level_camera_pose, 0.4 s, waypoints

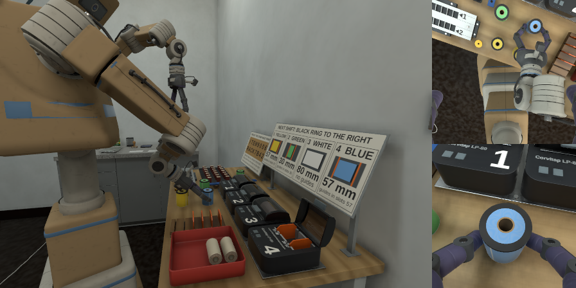R -43 334 735, 69 67 27, 36 0 -93, 40, tips 0 -28 146, 0 28 146. L -150 4 784, 0 100 0, 55 0 -84, 126, tips 0 75 146, 0 -74 147. Base. Camera 367, 0 16 99, 100 1 0
R489584434569567527536500407040t500500500i500500500 L462501446500600500555500416126t500500500i500500500 B500500500

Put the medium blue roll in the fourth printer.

R494575427566569529530511405025t500512497i500483495
